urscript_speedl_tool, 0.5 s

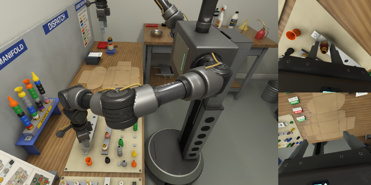R -215 331 1015, 0 100 0, -4 0 100, 110. L -248 681 426, 0 100 0, -44 0 90, 36. Base. Camera 726, 1 65 76, 100 -2 0

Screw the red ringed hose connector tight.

speedl(in_tool([0.000, 0.000, 0.000, 0.00, 0.00, 0.00]), a=5) # right
rq_move(0) # right
speedl(in_tool([0.001, 0.000, 0.001, 0.01, 0.00, -1.10]), a=5) # left
rq_move(214) # left
set_base([0.000, 0.000, 0.000])
